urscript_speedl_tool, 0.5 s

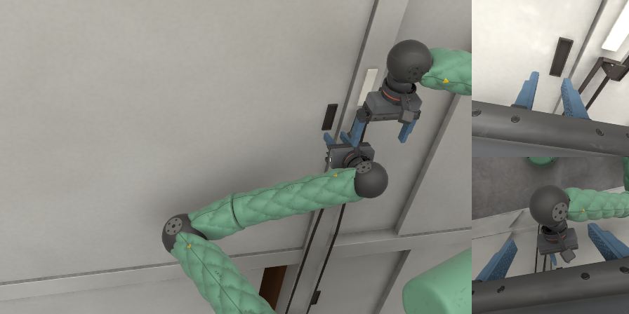R 415 808 997, -1 100 2, -97 -1 -24, 110. L 371 958 1172, -22 21 95, 97 0 22, 36. Camera 1548, 7 67 74, 99 -11 0

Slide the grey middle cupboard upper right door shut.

speedl(in_tool([0.001, -0.001, 0.000, 0.00, 0.00, 0.00]), a=5) # right
rq_move(0) # right
speedl(in_tool([0.001, -0.001, -0.004, 0.00, 0.00, 0.00]), a=5) # left
rq_move(172) # left
